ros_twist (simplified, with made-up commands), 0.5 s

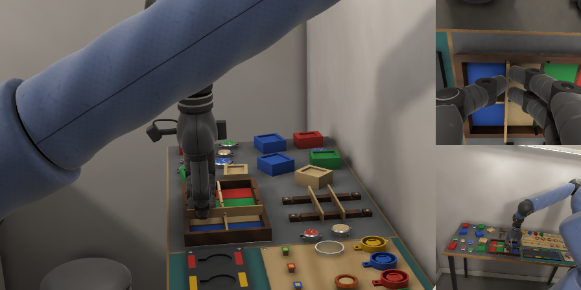R 542 -121 47, 3 2 -100, 60 80 3, 0, tips 0 -12 176, 15 8 178, -15 9 178. Base. Camera -156 -1076 550, 58 75 -32, 78 -62 -5

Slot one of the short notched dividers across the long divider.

twist: {linear: {x: -0.004, y: -0.002, z: -0.010}, angular: {x: 0.00, y: 0.00, z: 0.00}}
gripper: {position: 0.000}
thumb: {thumb_x: 0.000, thumb_y: 0.000, thumb_z: 0.000}
index: {index_x: 0.000, index_y: 0.000, index_z: 0.000}
middle: {middle_x: 0.000, middle_y: 0.000, middle_z: 0.000}
cmd_vel: {linear: {x: 0.000, y: 0.000}, angular: {z: 0.000}}
